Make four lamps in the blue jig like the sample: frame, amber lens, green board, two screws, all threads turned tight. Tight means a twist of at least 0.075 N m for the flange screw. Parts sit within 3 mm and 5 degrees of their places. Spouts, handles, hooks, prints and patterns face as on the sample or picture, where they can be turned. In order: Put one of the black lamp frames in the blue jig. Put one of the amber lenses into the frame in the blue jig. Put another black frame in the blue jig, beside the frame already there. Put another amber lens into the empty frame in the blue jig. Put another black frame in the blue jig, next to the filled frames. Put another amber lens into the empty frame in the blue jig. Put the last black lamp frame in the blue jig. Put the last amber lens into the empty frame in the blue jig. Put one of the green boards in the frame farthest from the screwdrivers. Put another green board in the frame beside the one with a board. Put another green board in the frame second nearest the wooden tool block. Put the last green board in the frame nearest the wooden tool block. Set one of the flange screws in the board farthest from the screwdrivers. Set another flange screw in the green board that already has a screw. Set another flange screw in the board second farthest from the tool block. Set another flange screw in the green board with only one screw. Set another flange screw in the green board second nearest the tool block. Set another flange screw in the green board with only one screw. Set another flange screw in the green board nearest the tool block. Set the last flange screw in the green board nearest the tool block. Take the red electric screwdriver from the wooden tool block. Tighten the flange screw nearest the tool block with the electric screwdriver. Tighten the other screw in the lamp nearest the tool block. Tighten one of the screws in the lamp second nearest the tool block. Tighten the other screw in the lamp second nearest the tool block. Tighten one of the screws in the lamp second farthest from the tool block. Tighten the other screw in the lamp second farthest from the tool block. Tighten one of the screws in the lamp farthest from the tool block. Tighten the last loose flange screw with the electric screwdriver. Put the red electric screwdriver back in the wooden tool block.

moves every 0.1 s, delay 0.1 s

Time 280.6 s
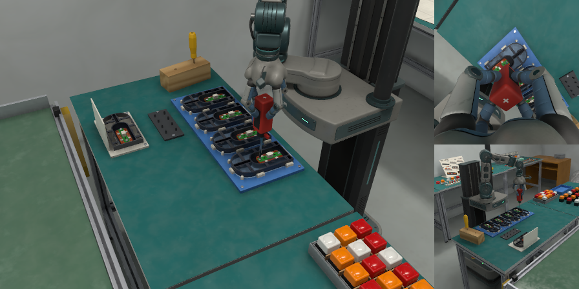C538 R534666499500600499450501586035t500473656i526500657m500527656r472500656e545579568

R500504501i466491480m501474486r533490481
R500504501501501500500i466491480m501474487r533490481
Ri466491480m501474486r533490481
Ri466491480m501474486r533490481
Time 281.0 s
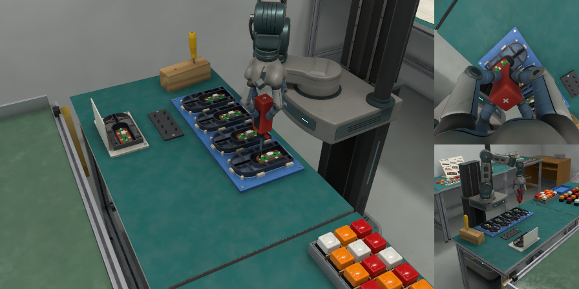C538 R534666499500600500450500587035t500473656i526500657m500527656r472500656e545579567

Ri466491480m501474486r533490481
R500503501500501500500i466491480m501474486r533490481
Ri466491480m501474486r533490481
Ri466491480m501474486r533490481
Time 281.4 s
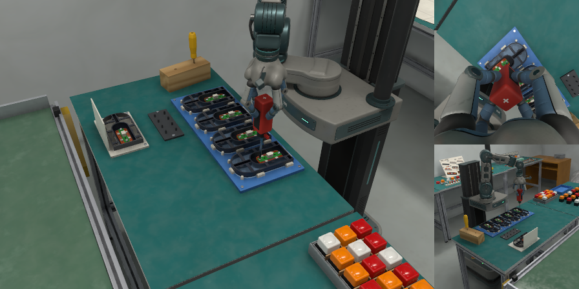C538 R534666499500600499451500587035t500473656i526500657m500527656r472500656e545579567

R500504501501501500500i466490480m501474487r533490481
Ri466490480m501474487r533490481
Ri466490480m501474486r533490481
Ri466490480m501474486r533490481
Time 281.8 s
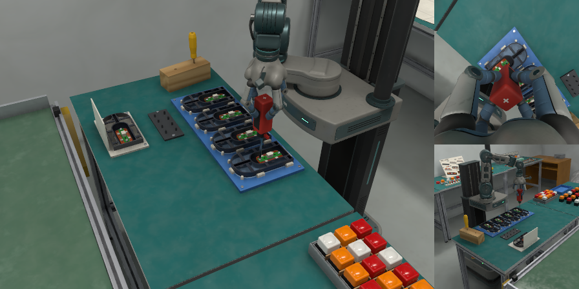C538 R534666499500600499451500587035t500473656i526500657m500527656r472500656e545579567

R500499500500501500500i466490480m501474486r533490481
R500499500500501500500i466490480m501474486r533490481
Ri466490480m501474487r533490481
Ri466490480m501474487r533490481
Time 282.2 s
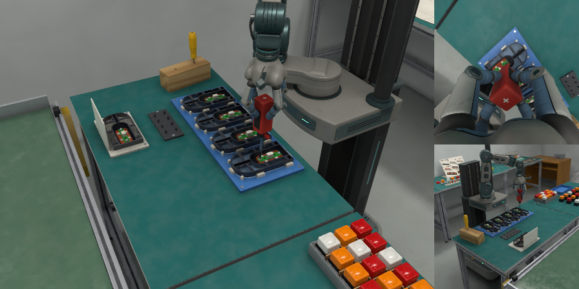C538 R534666499500600499449500586035t500473656i526500657m500527656r472500656e545579567

Ri466490480m501474487r533490481
R500499500500498500500i466490480m501474487r533490481
R500499500500490500500i466490480m501474486r533490481
R500500500500484500500t500522489i466490479m501474486r533490481
R500500500500483500500i466490479m501474486r533490481
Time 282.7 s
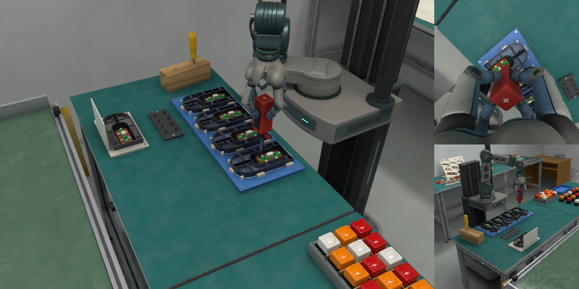C538 R534666499500600500443500582035t500473656i526500657m500527656r472500656e545579567

R500498500500486500500t500521490i466490480m501474486r533490481
R500495500500493500500i466490480m501474486r533490481
R499487501i466491479m501474486r533490481
R497476504t500522489i466491479m501474486r533490481
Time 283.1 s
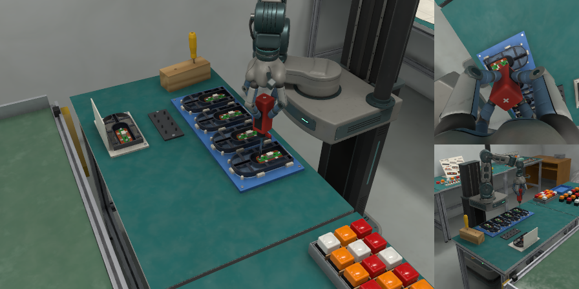C538 R534666499500600500428500570035t500473656i526500657m500527656r472500656e545579568

R494469510i466491479m501474486r533490481
R489469519501501500500i466491479m501474486r533490481
R483475529501502500500t500521490i466491480m501474487r533490481
R478486538500502500500i466491480m501474486r533490481
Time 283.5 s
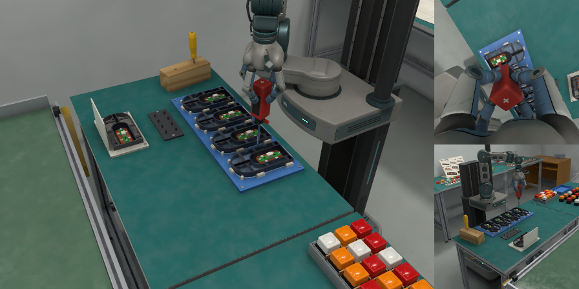C538 R531654504500600500429500570035t500473656i526500657m500527656r472500656e546579574

R474494544500502500500i466491479m501474486r533490481
R473498546501503500500t500522489i466491479m501474486r533490481
R473499546501503500500i466491479m501474486r533490481
R473499545i466491479m501474486r533490481
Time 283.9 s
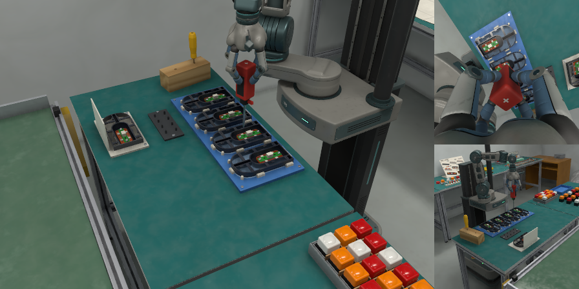C538 R521651521500600500431500573035t500473656i526500657m500527656r472500656e552579586

R473499546500502500500t500521490i466491480m501474486r533490481
R473499546500503501500i466491480m501474486r533490481
R473500546501503501500i466491479m501474486r533490481
R473500545501502500500t500522489i466491479m501474486r533490481
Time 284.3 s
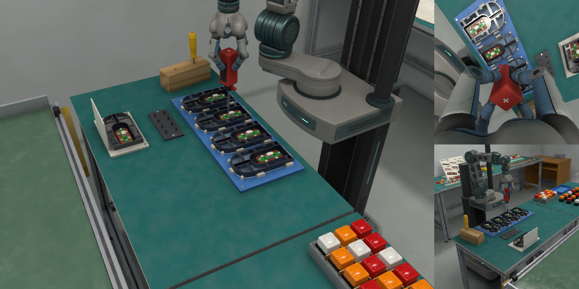C538 R509651541500600499434501575035t500473656i526500657m500527656r472500656e560580593

R472499545501502500500i466491479m501474486r533490481
R472499546500503501500i466491479m501474486r533490481
R473499546500503501500t500521490i466491480m501474486r533490481
R472499545501503501500i466491480m501474486r533490481e490498501
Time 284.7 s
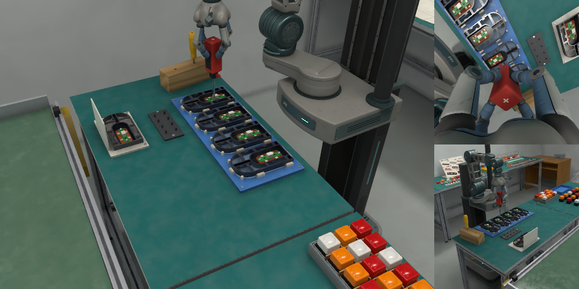C538 R498651561501600499436501577035t500473656i526500657m500527656r472500656e563579593

R472499545i466491479m501474486r533490481
R472499545501502500500t500522489i466491479m501474486r533490481
R472499545500503500500i466491479m501474486r533490481
R471500545501503501500i466491479m501474486r533490481
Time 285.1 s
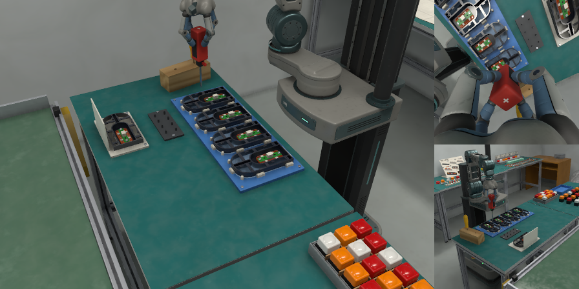C538 R487651581501600500439501579035t500473656i526500657m500527656r472500656e557579593

R472500546501503501500t500521490i466491480m501474486r533490481
R472499545i466491480m501474486r533490481
R472499544501502501500i466491479m501474486r533490481
R473499543501503501500t500522489i466491479m501474486r533490481
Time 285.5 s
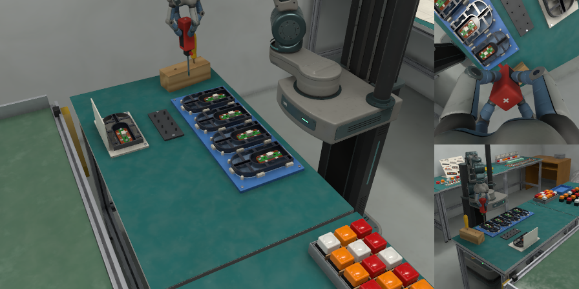C538 R475651601501600499442501581035t500473656i526500657m500527656r472500656e547581596

R475500539i466491479m501474486r533490481e473512514
R479500531500501500500i466491479m501474486r533490481
R485501522500501501500t500521490i466491480m501474486r533490481
R492502511501501501500i466491480m501474486r533490481
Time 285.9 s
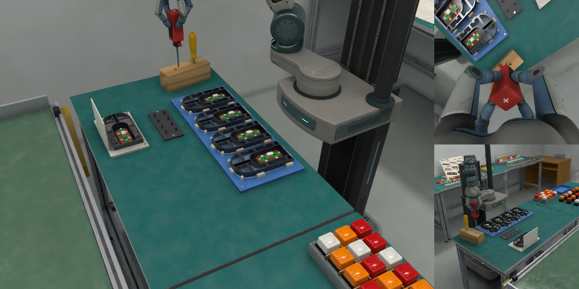C538 R466651618501600499444501583035t500473656i526500657m500527656r472500656e535585602

R496503504i466491479m501474486r533490481
Rt500522489i466491479m501474486r533490481
Ri466491479m501474486r533490481
Ri466491479m501474486r533490481
